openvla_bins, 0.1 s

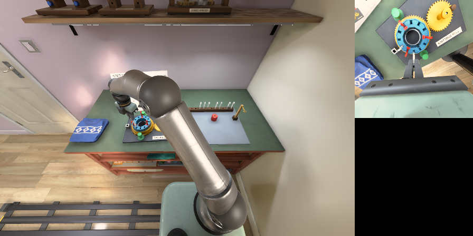R -275 0 713, 0 65 76, 90 34 -28, 4. Base. Head 0 50. Camera 724, 0 -64 -77

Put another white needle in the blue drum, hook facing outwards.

128 128 128 128 128 128 0 128 128 128 128 128
